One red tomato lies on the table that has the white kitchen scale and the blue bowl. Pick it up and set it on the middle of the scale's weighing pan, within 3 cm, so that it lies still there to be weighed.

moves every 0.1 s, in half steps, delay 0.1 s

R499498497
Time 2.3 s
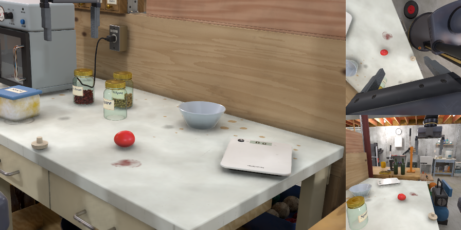C517 R443542524500600501423501437110e385481461

R505506503500498500500
R516516513501496498500
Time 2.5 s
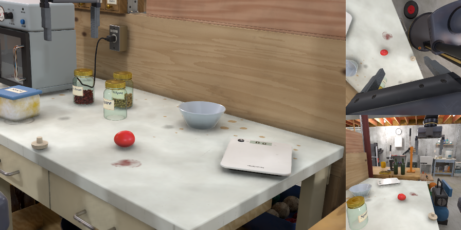C517 R444543524500600501423501436110e385481462

R525530521498490495500
R529542526498478490500
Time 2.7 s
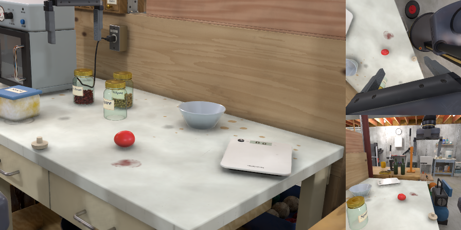C517 R446546527502600500425502434110e388482464

R526548524498470486500
R521544520497468483500
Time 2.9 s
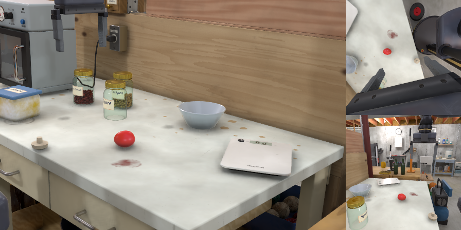C517 R450551530507600500433505426110e389483466

R517540515497466483500
R516540513497466483500
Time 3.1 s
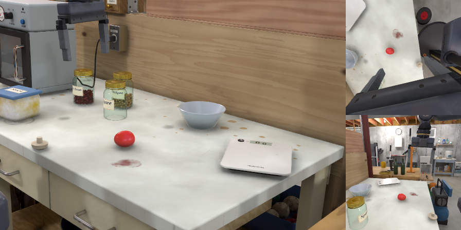C517 R452556532513599500443507418110e390483468

R516540513497466483500
R514540512497466483500
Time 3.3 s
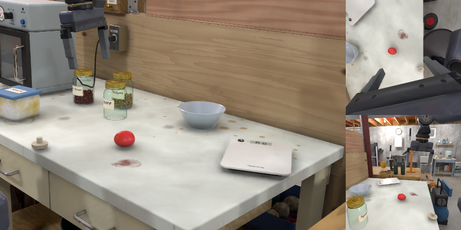C517 R453560533520598501455510411110e390483468

R514542512497466483500
R514540512497468483500
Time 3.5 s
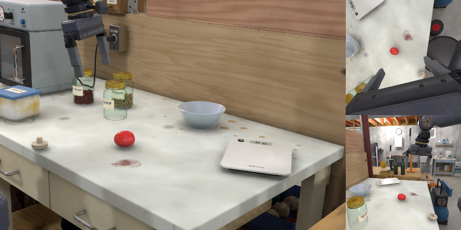C517 R455565535525597502467511406110e390484469

R514542512497468483500
R513542511496466485500
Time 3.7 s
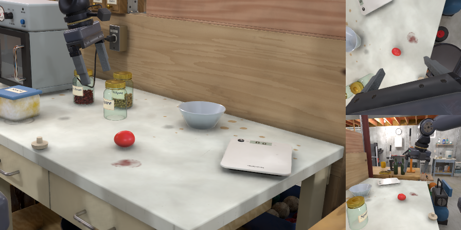C517 R457570536531595504479511403110e390484470

R513540511496466485500
R513540509497466483460
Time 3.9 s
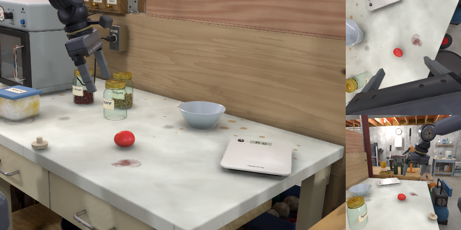C517 R458574538536593507493511401110e391484471

R513542509497466483460
R513540511499468484460
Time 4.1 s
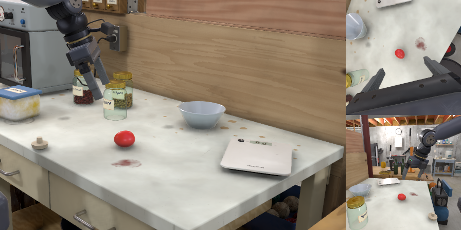C517 R460579539541591511506509401100e391485472

R513540511498468486468
R513540509496468485500
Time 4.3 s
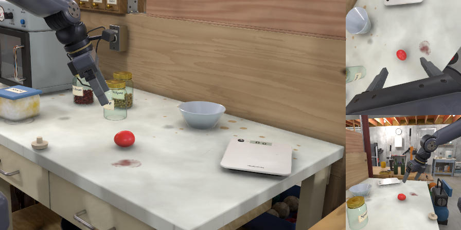C517 R461583540544588516519508402082e393485474

R515544510497466483500
R517546511497466483500
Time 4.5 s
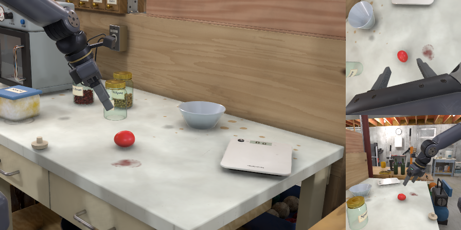C517 R463588542547586520532505405068e394486476

R517550511498472486500
R520556514498478490500
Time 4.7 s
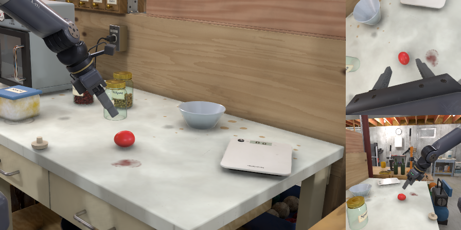C517 R465594543549583525542502409068e397488479

R519552512499486493500
R514536507
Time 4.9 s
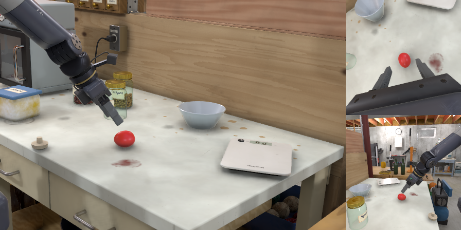C517 R467600545550582527547500412068e401490483

R505518503
R502506501
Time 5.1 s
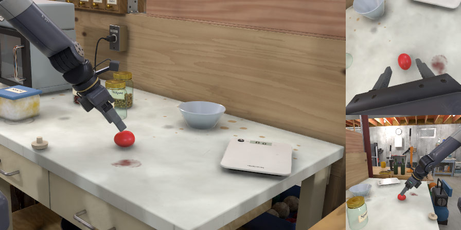C517 R468602545550582527548500412068e402492484

hold
hold
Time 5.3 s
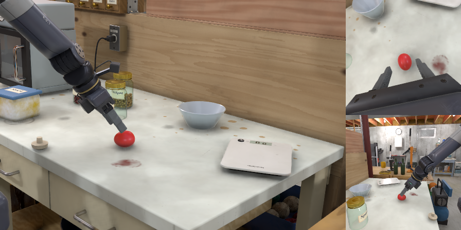C517 R468603545550582527548500412068e402492484

hold
hold
R500496496
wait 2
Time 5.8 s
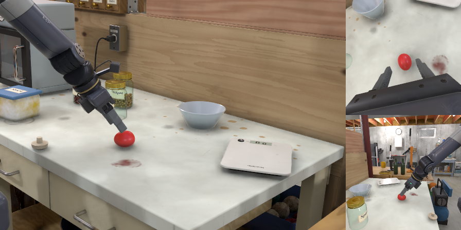C517 R468602545550582527548500412068e402492484

R501500498500500500497
R504508500500500500496
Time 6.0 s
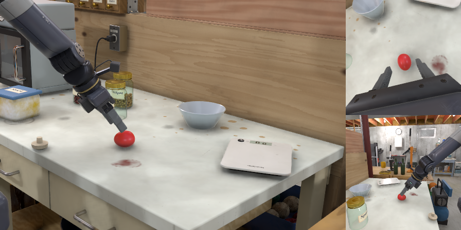C517 R468602545550582527548500412067e402492484

R509518504
R514532507500500500497
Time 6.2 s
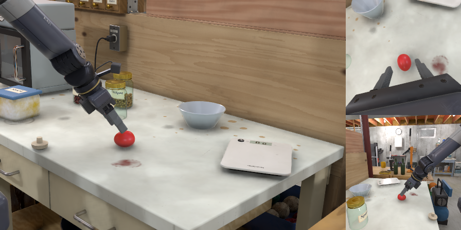C517 R469604546550582527547500412064e404493485

R521542508
R519540507500500500497
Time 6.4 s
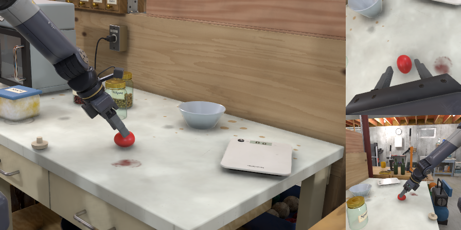C517 R471609547550582527548500412061e407496489

R514532507
R509520504501498498497
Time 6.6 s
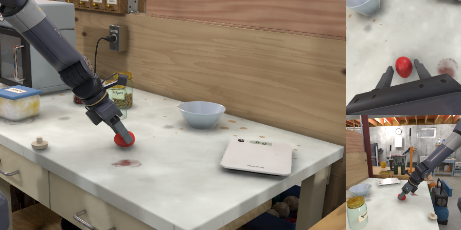C517 R473613547550582527547500412058e409498491

R505514503
R503506499502500501497
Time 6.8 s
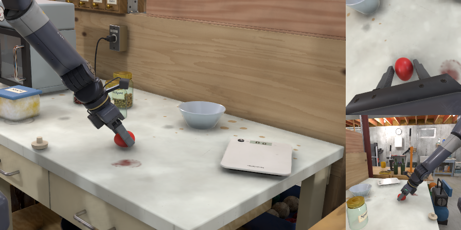C517 R474614548550582527548500412055e410499492

hold
R499498497500500500497
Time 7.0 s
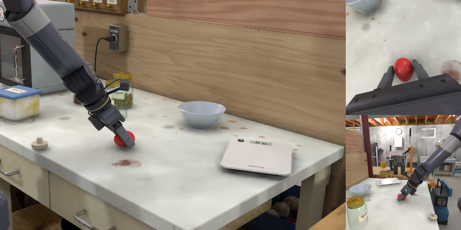C517 R474615548550582528548500412052e411499492

R498498499
R498498499500500500497
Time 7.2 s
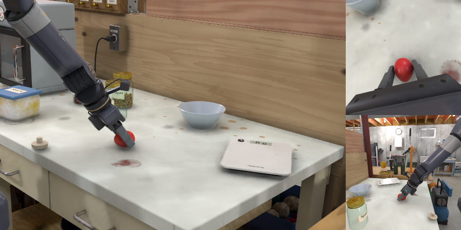C517 R474615548550582528548500412049e411499492

hold
R501496498500500500497
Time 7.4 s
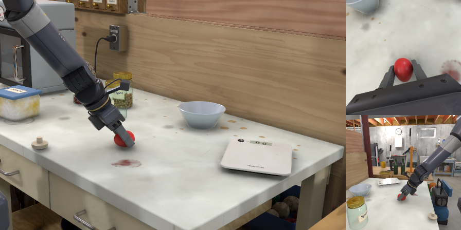C517 R474615548550582528548500412046e411499492

R501484498
R506470496
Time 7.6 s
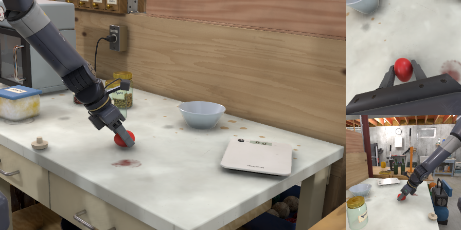C517 R474613548550582527548500412045e410499491

R524454492
R547442488
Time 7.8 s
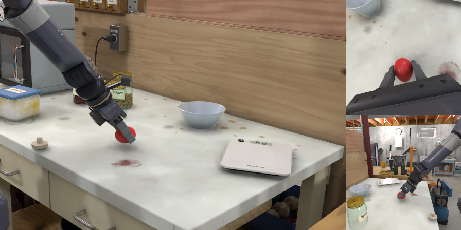C517 R477609547550582527548500412045e410497489

R569444483
R584454480500502500500
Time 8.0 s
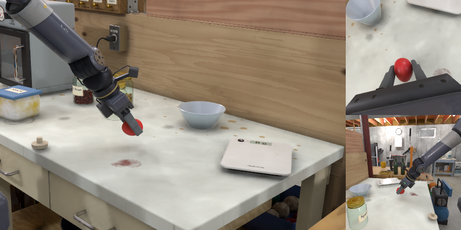C517 R484603546550582527548500412045e411496486

R592466477500504500500
R597472477500504500500
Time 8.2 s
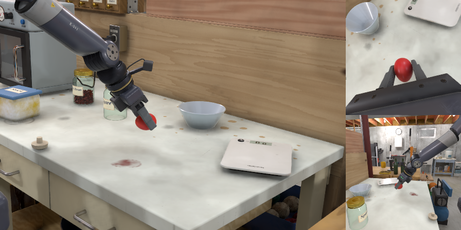C517 R494599544550582527547500412045e414497484

R599480476500504500500
R598486475501504498500
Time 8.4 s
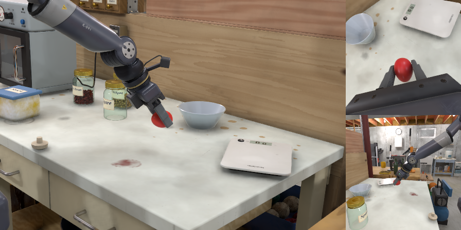C517 R505597541550582526545500411045e419500484

R599492476501504498500
R599494476501504498500
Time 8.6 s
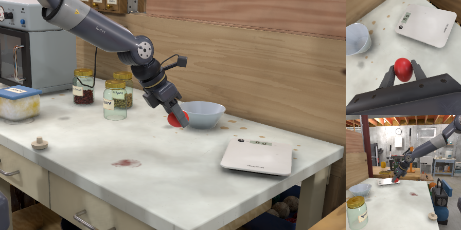C517 R516596539551582525544500410045e425504483

R598498475501506498500
R600502474
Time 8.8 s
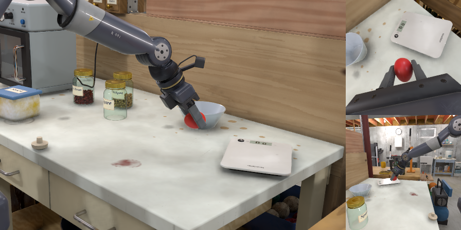C517 R527596536552582524542500409045e431508483

R601508477500504500500
R597512477500504500500
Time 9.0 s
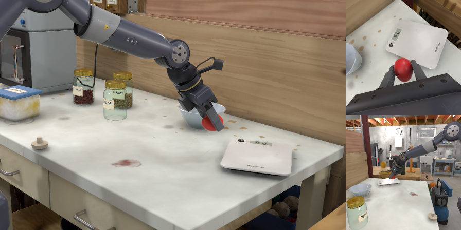C517 R538597534552582524541500409045e438515483

R596520479501504498500
R589526478501504498500
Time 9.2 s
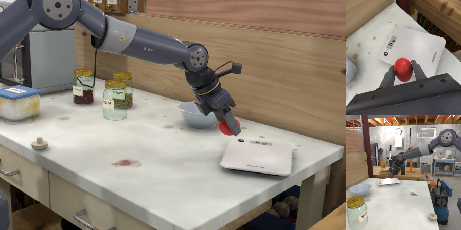C517 R548599531552582523540500408045e445524483

R577534480
R558534487
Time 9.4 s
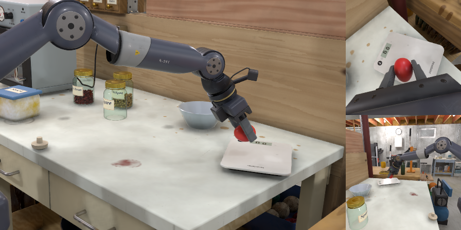C517 R557603529552582522539501408045e451534483

R533530492
R513524497
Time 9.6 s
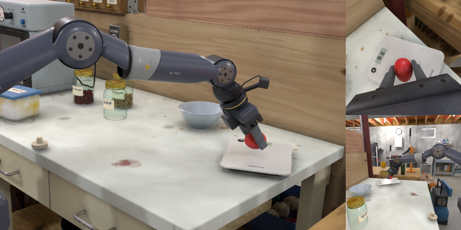C517 R561607528552582522539501408045e454541483

R503516499
R500512500
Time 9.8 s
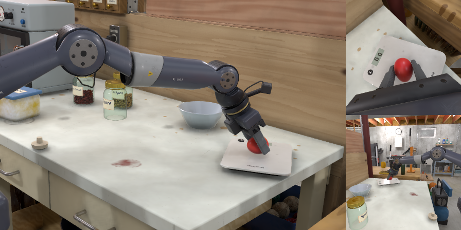C517 R562609528553582523539501408045e454542483

R498508499
R498506499
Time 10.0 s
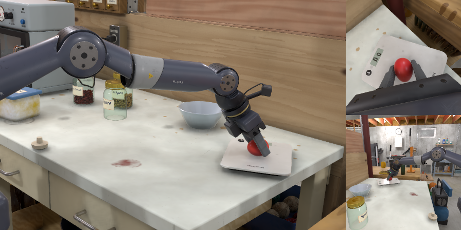C517 R562610528553582523539500408045e454543483

hold
hold
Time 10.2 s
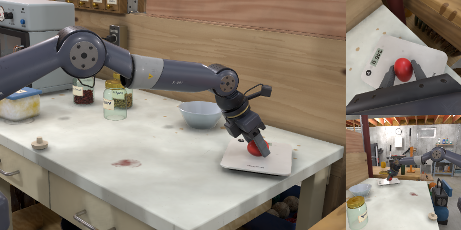C517 R562610528553582523539500408045e454543483

R498498499500500500500
hold
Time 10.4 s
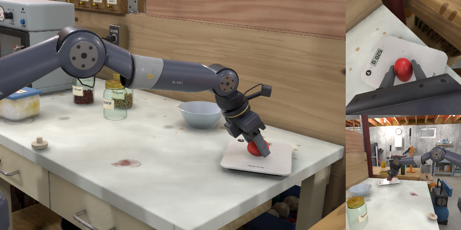C517 R562610528553582522539500408045e454543483

hold
hold
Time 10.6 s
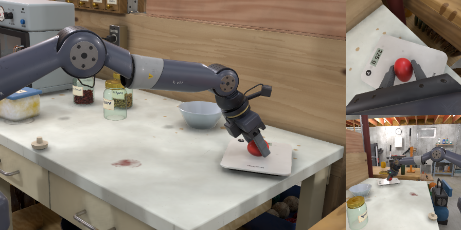C517 R562610528553582522539500408045e454543483

R498498499500500500522
hold
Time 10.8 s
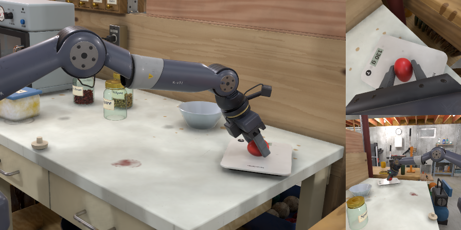C517 R562610528553582522539500408050e454543483

hold
hold
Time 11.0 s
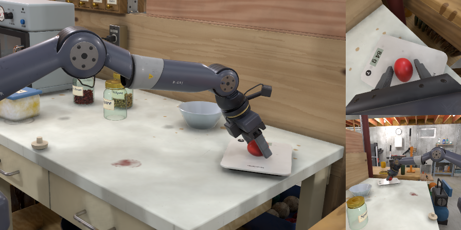C517 R562610528553582522539500408066e454543483

hold
hold
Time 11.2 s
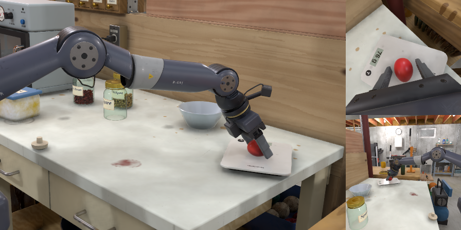C517 R562610528553582522539500408067e454543483

R496496498500500500525
R493488496
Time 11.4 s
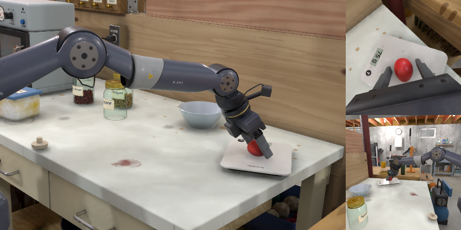C517 R562610528553582522539500408071e454543483

R485472495
R478450491
